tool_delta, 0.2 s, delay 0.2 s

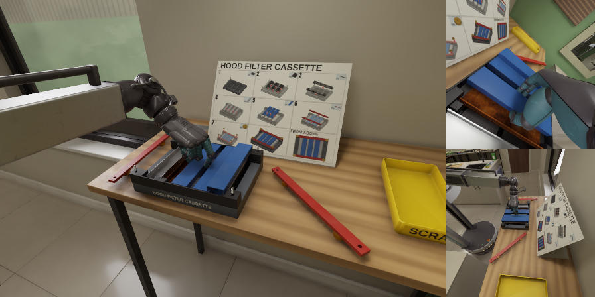R -90 363 564, 6 100 -1, 92 -6 -40, 40, tips 15 20 122, 23 75 123, 6 75 123, -9 31 76, -17 32 67. Base. Camera 425, -3 50 86, 100 6 0

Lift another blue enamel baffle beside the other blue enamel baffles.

R500501476500500500485t501514497i499491499m500490498r500498494l502498493 B500500500
